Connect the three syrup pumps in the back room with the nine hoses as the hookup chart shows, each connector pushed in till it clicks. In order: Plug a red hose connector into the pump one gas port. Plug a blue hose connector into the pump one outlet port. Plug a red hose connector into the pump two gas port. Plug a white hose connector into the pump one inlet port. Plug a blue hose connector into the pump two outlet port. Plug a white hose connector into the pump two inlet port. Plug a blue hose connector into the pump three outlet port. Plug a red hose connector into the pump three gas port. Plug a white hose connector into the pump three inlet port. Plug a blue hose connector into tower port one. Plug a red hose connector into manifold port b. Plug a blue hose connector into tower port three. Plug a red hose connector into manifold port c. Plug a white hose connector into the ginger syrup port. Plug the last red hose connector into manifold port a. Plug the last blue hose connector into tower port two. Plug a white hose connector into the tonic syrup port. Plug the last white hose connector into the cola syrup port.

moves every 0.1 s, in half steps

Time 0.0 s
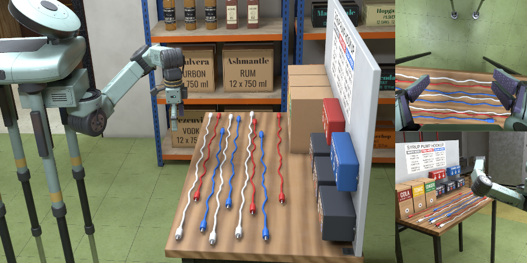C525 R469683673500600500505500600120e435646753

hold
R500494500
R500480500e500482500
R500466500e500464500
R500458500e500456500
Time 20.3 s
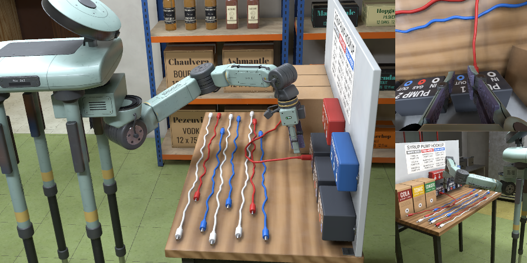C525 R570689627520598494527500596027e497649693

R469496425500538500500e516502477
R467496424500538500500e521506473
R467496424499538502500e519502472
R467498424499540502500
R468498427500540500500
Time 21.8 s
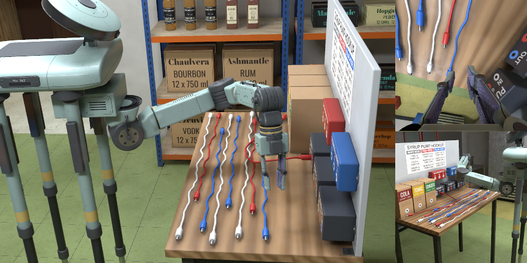C525 R543687564503598480599500516027e513652659

R467538424498538499500e514524447
R471550438500530500500e511530456
R479552453500520500500e509528466
R487540473498512499500
R494524486498506499500
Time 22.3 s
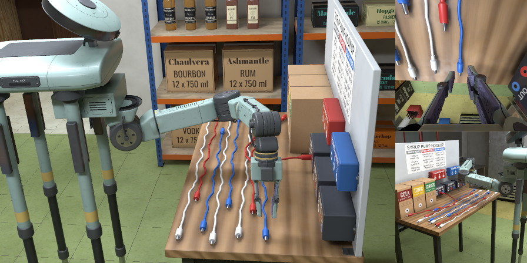C525 R536699549499598479600500492027e516659648

R497510494
hold
R500500500
hold
hold
R500512500500500500497
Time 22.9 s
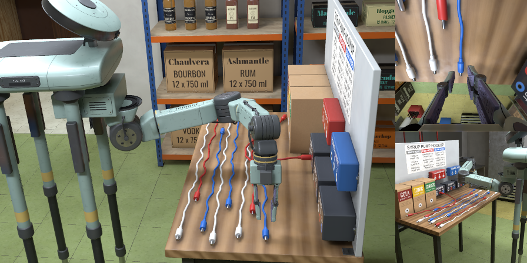C525 R536700549499598479600500491027e516660647

R500524500
R499538502
R497542501
R498540499e502516505
R500532500e502512501
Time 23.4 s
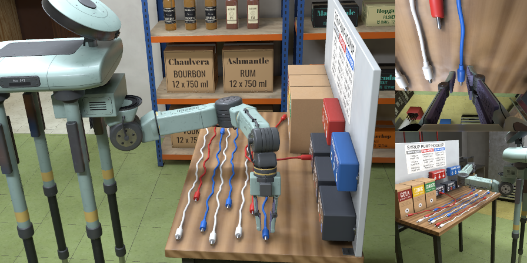C525 R535710549498598479600500491024e517664649

R499520502e501508503
R499512502
hold
R500502500
R500500500500500500476
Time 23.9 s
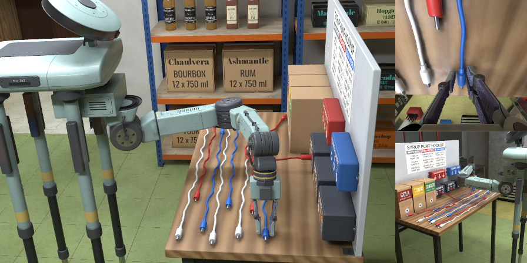C525 R535713549498598479600500491024e517666649

hold
hold
hold
hold
hold
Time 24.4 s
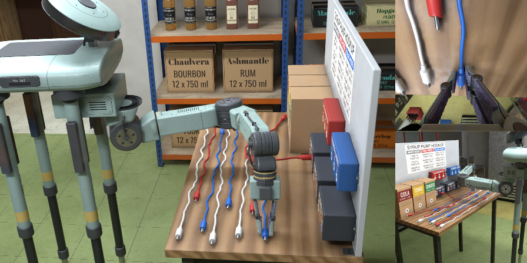C525 R535713549498598479600500491017e517666649

hold
hold
R503486499500496500500
R504470497500488500500
R504452497500478500500
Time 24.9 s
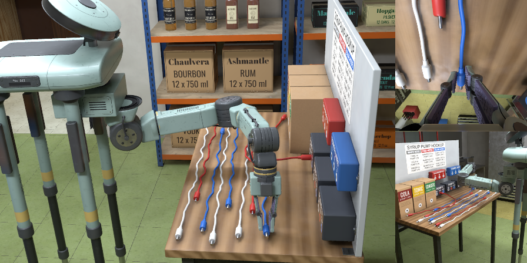C525 R536708549500598479600500498017e517664649

R505442498500470500500e495458493
R510442503500464500500
R512452508500462500500
R512464511499462502500
R512472511499462502500
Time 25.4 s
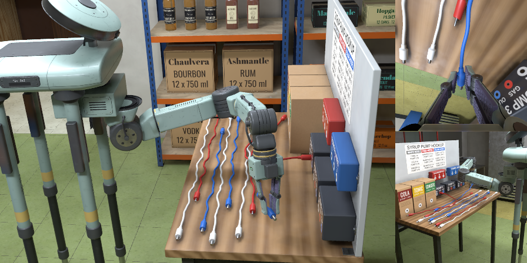C525 R538695550506598480595500531017e515655649

R513478514500460500500
R511482517501462498500e494474508
R511488517500462500500e493474510
R513490518500462500500
R513492518502462501500
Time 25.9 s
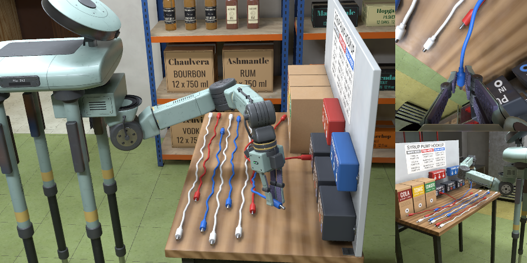C525 R541692554513598483580500560017e514649651

R514494521502462501500
R513494523500462500500
R515494523500462500500e494486512
R514494525500462500500e493482510
R515496528500462500500e491482513
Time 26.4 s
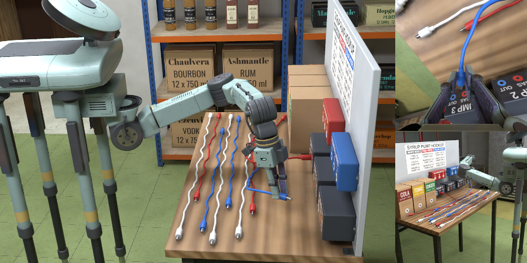C525 R546690561518598489550500587017e512646653

R515496537500462500500
R515496544500462500500
R516496560500464500500
R519498577502468501500
R519502593502478501500e479496570
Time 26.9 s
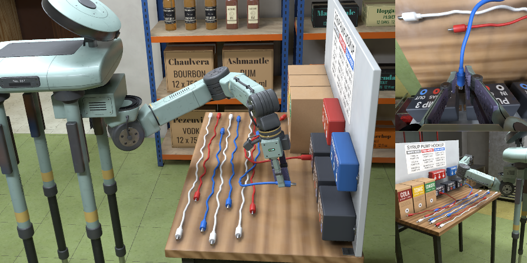C525 R550689577521598496520500598017e509644663

R518506604500486500500e473498583
R517508610500492500500e468506587
R519512611502494501500e468516583
R524520609502494501500e468518576
R529526605e467520568
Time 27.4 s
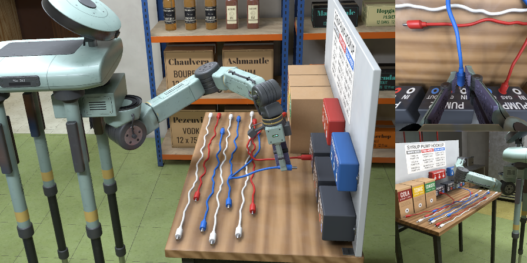C525 R556692604521598497513500599017e501646685

R534536599e469524560
R539540590
R546534569
R548522543
R538510518
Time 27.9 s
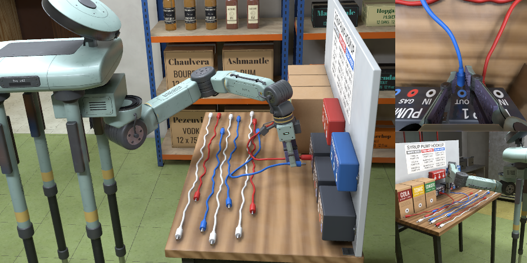C525 R568701625521598497512500599017e497653695

R525504504
R513500497
hold
R501498498
hold
hold
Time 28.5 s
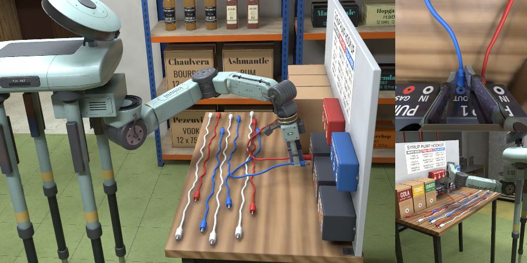C525 R570701625521598498512500599017e498654694

hold
R504500500500498500500
R508502497499496502500
R508502497
R508500497
R509498500
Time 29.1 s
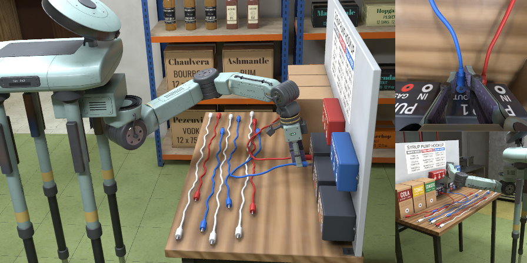C525 R572701624520598498510500599017e499654692

R507500499
R505500498
hold
hold
R510500498
R514500498499500497500e504494493
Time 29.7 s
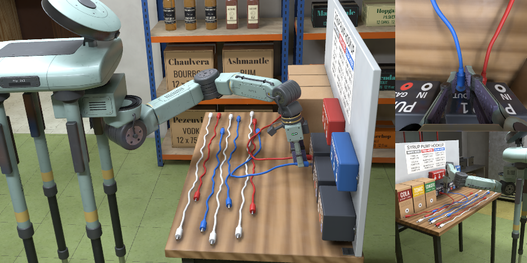C525 R573701624520598498510500599017e500654691

R519502498500500496500
R522502498499502493500
R526502498498500490500
R527502496
R527502496
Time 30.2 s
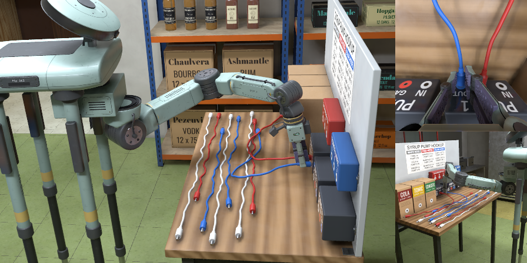C525 R575701624521598498511500599017e501654690

R529502497
hold
hold
R507500499498500495500
R500500500499500497500
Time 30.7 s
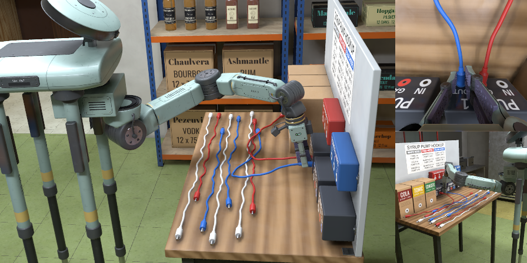C525 R576701624521598498510500599017e501654690

R496500500498500499500
R491498500499500502500
hold
hold
R496498500
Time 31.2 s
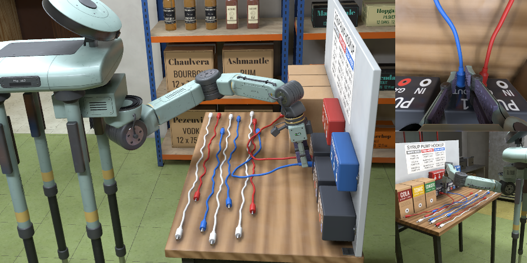C525 R576701624522598497510501599017e501654690

R500498500501500503513
hold
hold
hold
hold
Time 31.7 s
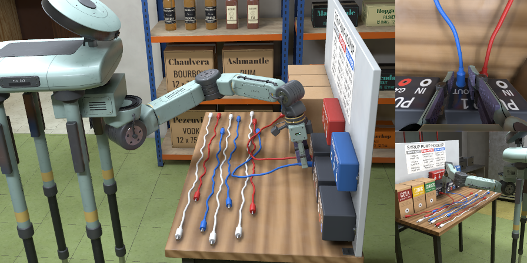C525 R576701624521598498510500599030e501654690

hold
R500498500
R497486501
R494470499500502500500
R486452497500504500500e491472500
R479444493500508500497e488466501
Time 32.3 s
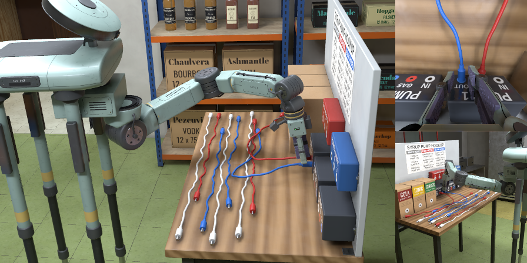C525 R575697624521598497511500599030e500651690

R474456484500518500500
R471474474500530500500
R467490467500536500500
R466496466500538500500
R466498466500538500500
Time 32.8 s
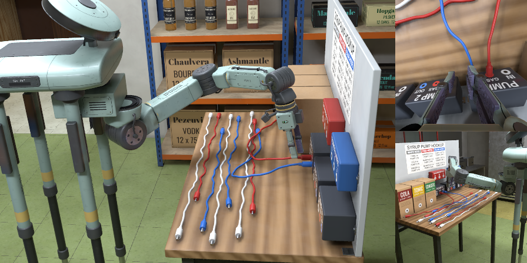C525 R566688617520598492537500593027e499649691

R465496464499538502500e504504497
R467498465499538502500e502498496
R465496464500538500500e505504496
R466496466500536500500e507510495
R465498464499538502500e508510493
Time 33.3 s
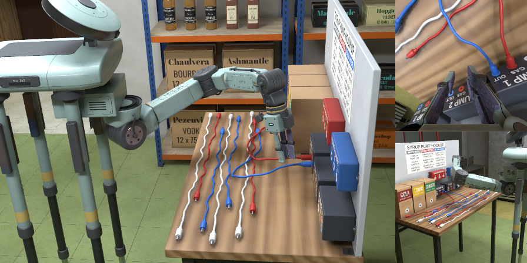C525 R557687608516598486567500574027e500651690

R465498464500540500500
R466496466500538500500
R464498466500538500500
R464500466499538502500
R465502464499538502500e510504485
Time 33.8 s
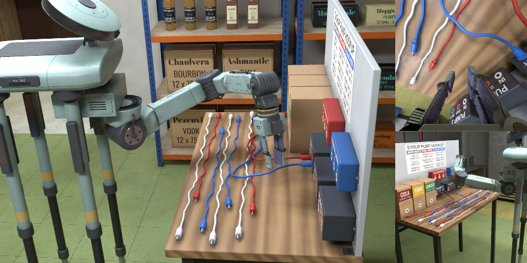C525 R548687599510598481588500548027e503654687

R465504464500538500500e511504483
R461508462500538500500
R462512465500538500500
R459524461500538500500
R460532459500536500500
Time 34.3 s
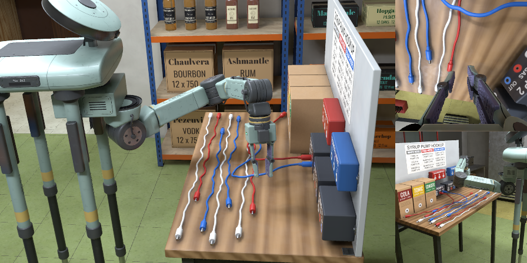C525 R537690588502598479599500510027e506657682

R463544463500530500500e514524482
R470548471500520500500e510524489
R478538482499512502500e506518492
R488524489499506502500
R496510495500502500500
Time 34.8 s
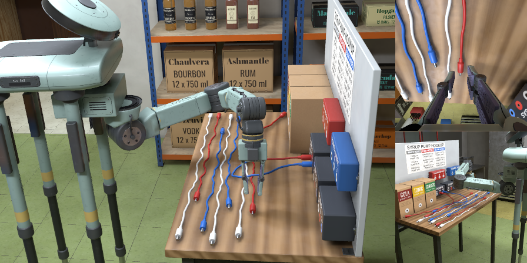C525 R529700581498598479600500493027e509662679

hold
R500500500
hold
hold
R502512501
R502524501500502500500
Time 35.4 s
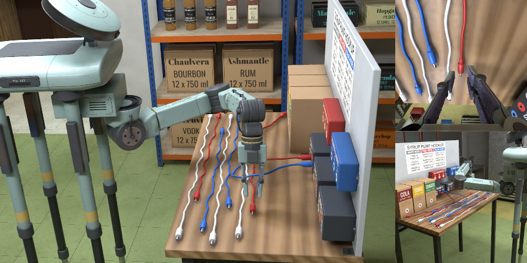C525 R529702581498598479600500492027e509663679

R500536500
R500544500500502500500
R500540500500504500500
R500530500
R500520500e499502502
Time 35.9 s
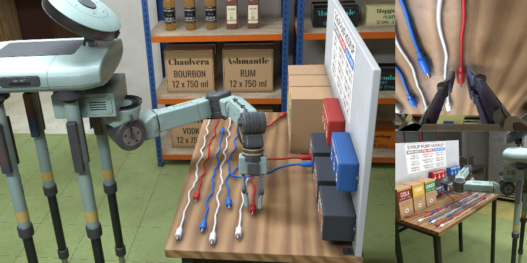C525 R529711581498598479599500490027e509669680

R500512500e499500502
hold
R500502500
R500500500500500500473
hold
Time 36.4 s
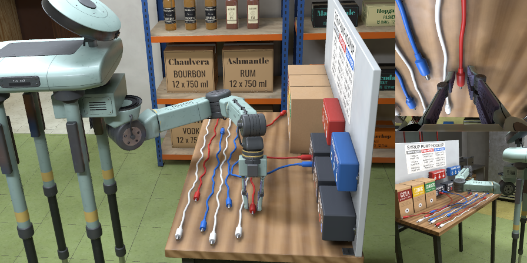C525 R529713581498598479599500490025e509669680

hold
hold
hold
hold
hold
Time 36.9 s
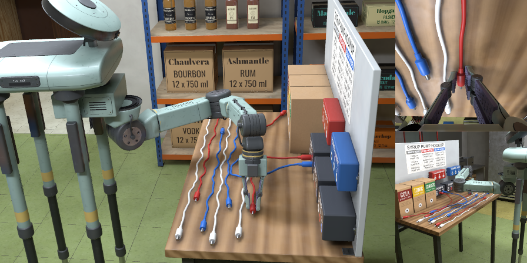C525 R529713581498598479599500490017e509669680

hold
hold
hold
R502486501500496500500
R504472500500492500500
R508456502500482500500
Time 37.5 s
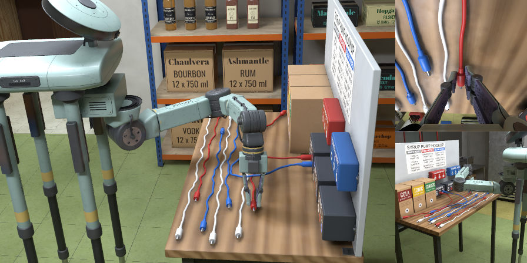C525 R530709581498598479600500494017e509668680

R512446504500472500500
R514448507500468500500e494462503
R516458508500466500500e493464505
R518470509500464500500e493472505
R518478509500462500500e493476505
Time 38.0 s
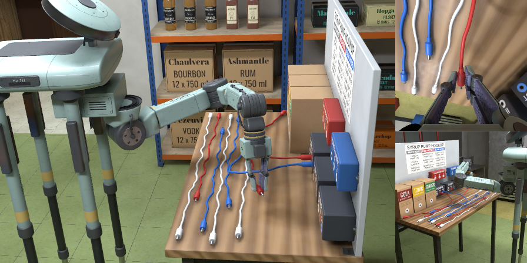C525 R534698583504598479597500523017e508659680

R515484510500464500500e493478505
R514486512500466500500
R516490513500466500500
R518494514500464500500
R516496513500464500500
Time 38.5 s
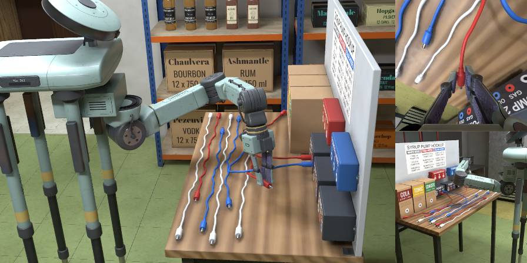C525 R539694587512598482582501557017e506654682

R514496512500464500500e494478499
R516496513502464501500
R519496512500464500500
R520498513500464500500
R520500513501464498500
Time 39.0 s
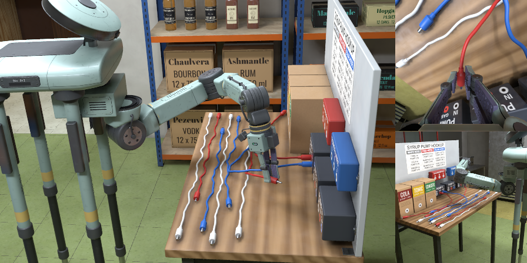C525 R544694590517598487559501581017e505650682

R521502511501464498500
R524504510500464500500e499486493
R530508511500464500500e500486491
R536514509500464500500e504494488
R548524507500464500500e509504482
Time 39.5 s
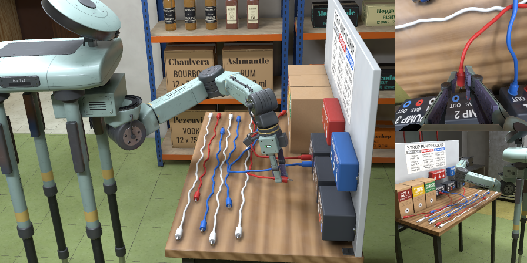C525 R552696593520598494528500596017e505648680

R558530505500468500500e515510476
R559526504500478500500e515510476
R554516501501486498500
R539508498
R523502499
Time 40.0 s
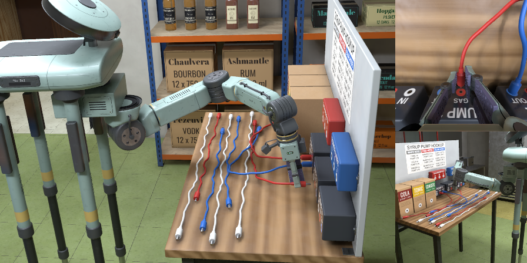C525 R565701593521598498513500599017e508650673

R510500498498500499500
R504498500
hold
R500500500
hold
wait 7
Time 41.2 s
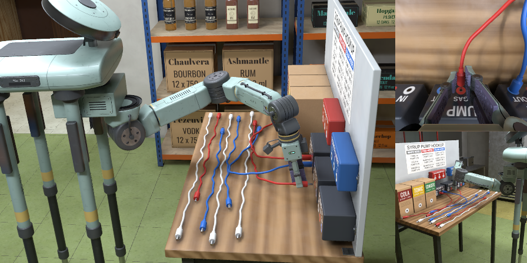C525 R566701593521598497513500599017e509651673

R505500498502498501500
R508500497502496501500
R508500497
R508500497
R508500497
